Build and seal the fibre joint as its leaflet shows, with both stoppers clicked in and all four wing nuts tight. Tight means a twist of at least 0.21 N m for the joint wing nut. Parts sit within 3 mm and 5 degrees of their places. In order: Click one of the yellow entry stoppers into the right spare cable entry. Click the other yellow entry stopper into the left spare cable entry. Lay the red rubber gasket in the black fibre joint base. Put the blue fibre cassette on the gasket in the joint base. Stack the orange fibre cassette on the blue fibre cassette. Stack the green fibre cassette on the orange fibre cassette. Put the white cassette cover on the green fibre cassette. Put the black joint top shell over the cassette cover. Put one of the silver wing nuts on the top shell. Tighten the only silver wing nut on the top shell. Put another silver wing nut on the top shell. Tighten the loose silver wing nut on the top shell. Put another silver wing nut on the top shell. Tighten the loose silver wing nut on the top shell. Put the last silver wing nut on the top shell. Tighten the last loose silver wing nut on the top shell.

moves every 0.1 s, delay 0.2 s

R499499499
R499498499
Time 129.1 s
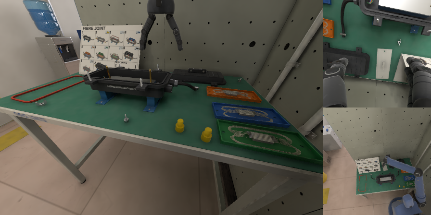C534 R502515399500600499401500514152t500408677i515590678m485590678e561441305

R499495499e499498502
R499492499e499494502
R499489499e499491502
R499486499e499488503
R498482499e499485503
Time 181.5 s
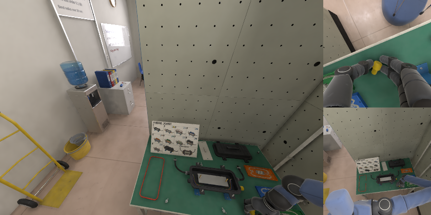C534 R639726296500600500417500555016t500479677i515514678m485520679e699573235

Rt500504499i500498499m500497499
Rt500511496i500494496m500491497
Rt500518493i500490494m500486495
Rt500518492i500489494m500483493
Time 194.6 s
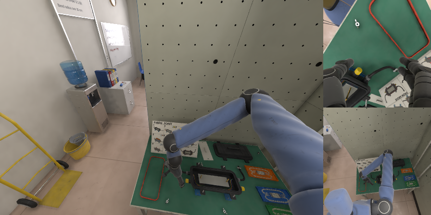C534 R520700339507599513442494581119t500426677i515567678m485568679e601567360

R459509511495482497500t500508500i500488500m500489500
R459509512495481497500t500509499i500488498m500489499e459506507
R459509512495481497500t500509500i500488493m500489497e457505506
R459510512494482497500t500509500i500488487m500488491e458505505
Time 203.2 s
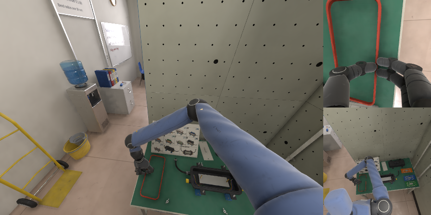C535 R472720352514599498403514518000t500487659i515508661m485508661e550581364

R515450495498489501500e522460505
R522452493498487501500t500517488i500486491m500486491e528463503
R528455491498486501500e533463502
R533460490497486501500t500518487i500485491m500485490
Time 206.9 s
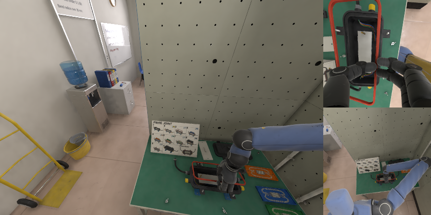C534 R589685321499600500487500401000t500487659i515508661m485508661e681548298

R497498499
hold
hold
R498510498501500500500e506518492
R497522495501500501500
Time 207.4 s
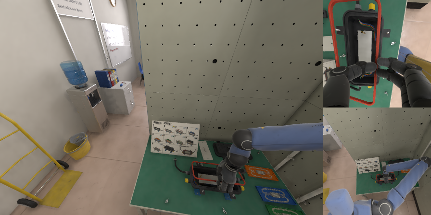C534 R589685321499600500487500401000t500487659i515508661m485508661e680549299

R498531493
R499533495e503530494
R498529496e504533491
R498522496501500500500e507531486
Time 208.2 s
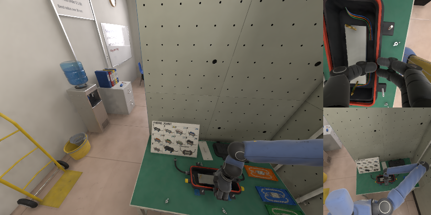C534 R588705319499600501487500401000t500488659i515509661m485509661e681570296

hold
hold
hold
R499499499
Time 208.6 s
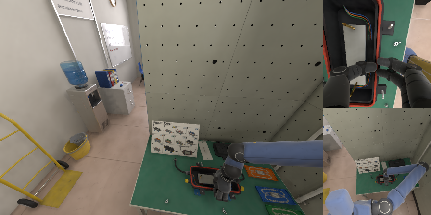C534 R588705319499600501487501401000t500488659i515509661m485509661e682570296

R500498499
R501499499
R501500499
R500500499
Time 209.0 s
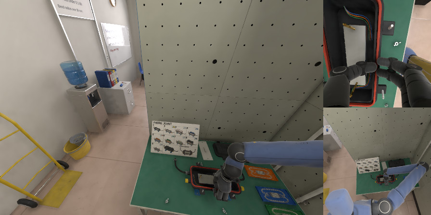C534 R589705319499600501487501401000t500488659i515509661m485509661e682570295

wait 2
Rt500510494i500492495m500492495
Rt500501500i500499500m500499500
Rt500498500i500501500m500502500
Rt500497500i500503500m500503500
Rt500496500i500505500m500505500
Rt500489499i500512499m500512499
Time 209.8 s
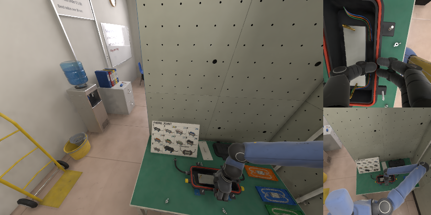C534 R589706319499600501487501401000t500487659i515509661m485509661e682570295

R499499499500499500500t500492499i500511499
hold
Ri500503500
hold
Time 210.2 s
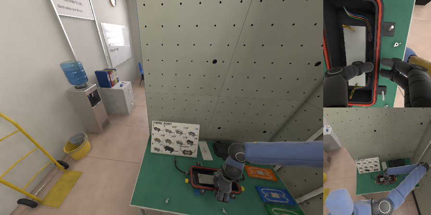C534 R589706319499600501487501401020t500477659i515520660m485520660e682570295

hold
hold
R498492499
R498479499
R499471499
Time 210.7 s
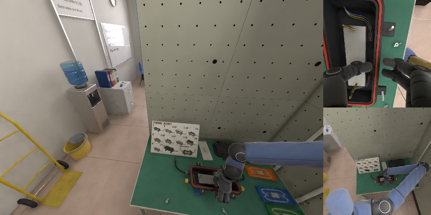C534 R589705318499600501488501401022t500477658i515522660m485522660e682570295

R499470499e505482493
R499478500
R499489500
hold
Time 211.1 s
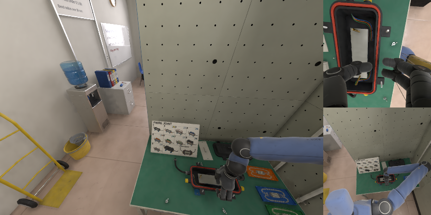C534 R589693319498600501488501401022t500477658i515522660m485522660e684563293

hold
R498499499
Rt500497503i500503503m500502503
Rt500483514i500517513m500517513
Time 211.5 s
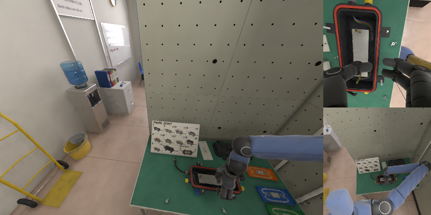C534 R589693318499600501488501401022t500477658i515522660m485522660e684563293

Rt500462520i500542520m500542520
Rt500446515i500555514m500555514
Rt500450504i500548504m500548504
Rt500471498
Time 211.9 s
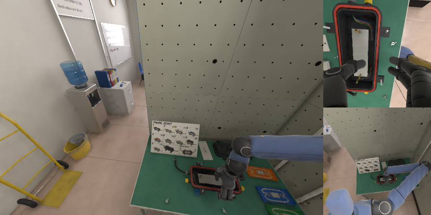C534 R589693318499600501488501401119t500429680i515571681m485571681e684563293

Rt500487497i500512498m500512498
Ri500504499
Ri500502499m500502499
R504497499t500508499i500492499m500492499
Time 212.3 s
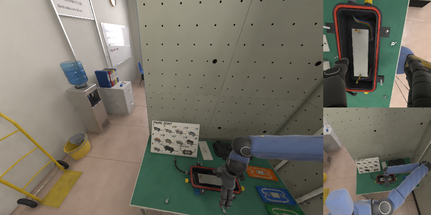C534 R589693318499600501488501401152t500409677i515590679m485590679e684563293

R514494499t500512500i500489500m500488500
R528493499t500511499i500489499m500489499
R543497498t500509500i500489500m500489500
R553501498t500507500i500489500m500489500e523495438
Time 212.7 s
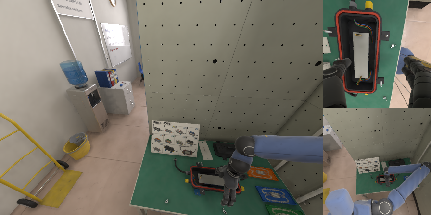C534 R595691318499600501488500401136t500420677i515579678m485578678e688561285

R556504497t500506500i500488500m500488500
R556505498500500499500t500506500i500489500m500488500
R557507498t500506500i500489500m500488500
R558507498t500507500i500488500m500488500
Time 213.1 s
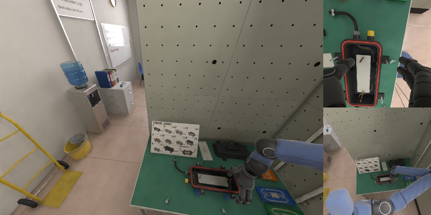C534 R618694319498600501488500401113t500429677i515565678m485564678e696561261

R557508498500500499500t500508500i500488500m500488500
R557509498t500509500i500488500m500488500
R557509498t500509500i500488500m500488500
R557510498t500510500i500488500m500488500
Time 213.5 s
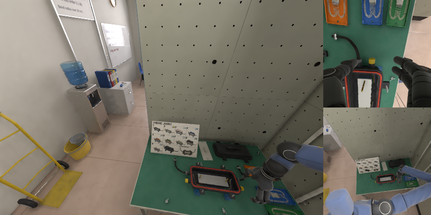C534 R644698318499600500488500401089t500438677i515550678m485549678e699563241

R556510498t500510500i500488500m500488500
R556511498t500509500i500488500m500488500
R556512498t500511500i500488500m500488500
R554513498500500498500t500512500i500487500m500488500
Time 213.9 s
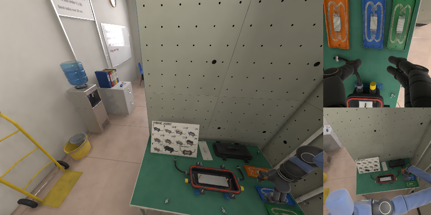C534 R671704318499600500488500401060t500451677i515534678m485533678e700563231

R550514498t500512500i500489500m500489500e501500500
R541514499t500513500i500494500m500494500
R528512500t500513500i500496500m500496500
R514509499t500513500
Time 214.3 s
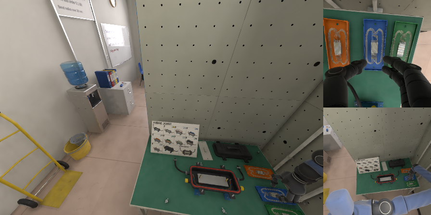C534 R690710318499600499488499401035t500465677i515523678m485522678e700563230

R504503499t500507497i500493498m500494498
Rt500504500i500499500m500499500
R498498499t500502500m500501500
hold
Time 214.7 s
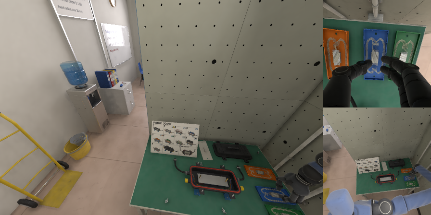C534 R694713318500600500488500401019t500476676i515518678m485518677e700564230

hold
Ri500501500
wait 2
R499508501500499500500
R499517503
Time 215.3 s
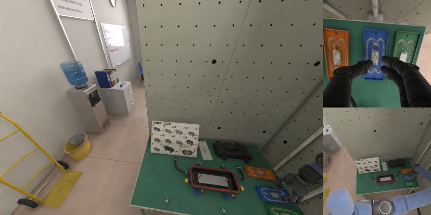C534 R694713318500600500488500401020t500478677i515520678m485520678e700564230

R498522503
R499520503501500500500
R499516500
R499510499
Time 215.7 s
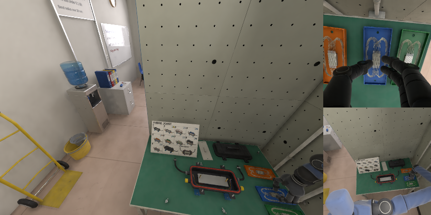C534 R694722319500600499489499401020t500478677i515521678m485520678e699566237

R498505499
hold
hold
Ri500495500m500496500
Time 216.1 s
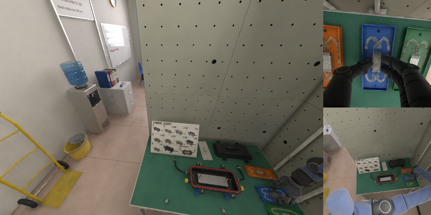C534 R694725320500600500489500401020t500478677i515521678m485520678e699567238

Rm500495500
Ri500494500m500495500
R499497500t500505499i500496499m500497499
Rt500506498i500497498
Rt500507498i500497498m500497499
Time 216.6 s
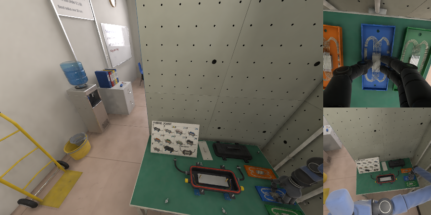C534 R694725320500600500489500401017t500477677i515517679m485517678e699567238

Ri500497499
R499498499
Ri500497499m500497499
R499498499t500503499i500497499m500497499
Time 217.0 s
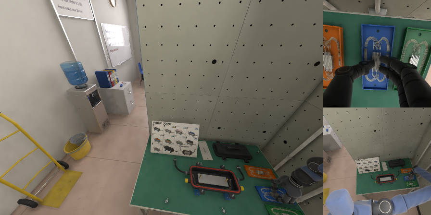C534 R694725320500600500489500401008t500484675i515514677m485515677e699567238

Rt500503499i500497499m500496499
R499497499t500504499i500496499
Rm500497499
Rt500505498m500496498
Rt500506497i500495498
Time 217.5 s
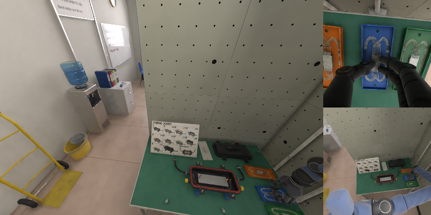C534 R694725320500600500489500401005t500485675i515512677m485512677e699567238

Rt500507497i500494498m500495498
hold
Rt500508497i500493498m500494498
Rt500509496i500493497
Rt500510496i500492497m500493497
hold
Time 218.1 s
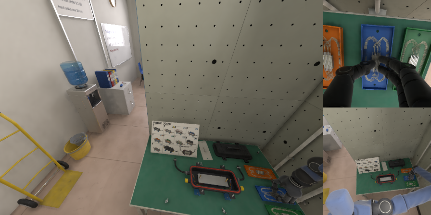C534 R694725320500600500489500401005t500485675i515512677m485512677e699567238

R499496500t500511495i500491496m500492496
R499491500t500512495m500491496
R498485499t500513494i500490495
R494476499i500489495m500490496
R489468500t500514493
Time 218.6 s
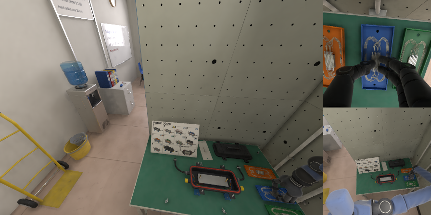C534 R694722320500600500489500401005t500485675i515512677m485512677e699566236

R479463502
R469462504t500516493i500488495m500489495
R462465506
R457469507t500517492i500487494m500487494
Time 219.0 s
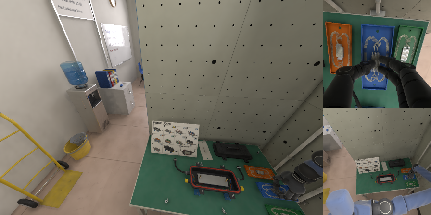C534 R686707321500600501489501401004t500485675i515512677m485512677e700564230

R454473507
R452476507499501501500t500518491i500485493m500486494
R451480507t500519490
R450481507
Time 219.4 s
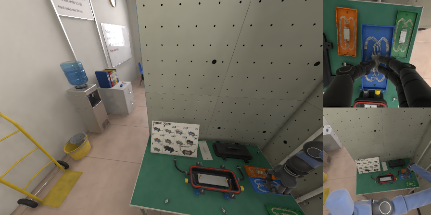C534 R667696323500600501488501401004t500485675i515512677m485512677e700563233

R449483506t500521490i500484493m500485493e499495527
R449485507e498493530
R448486508t500522489i500482492m500483492e496496534
R447488507e495498536
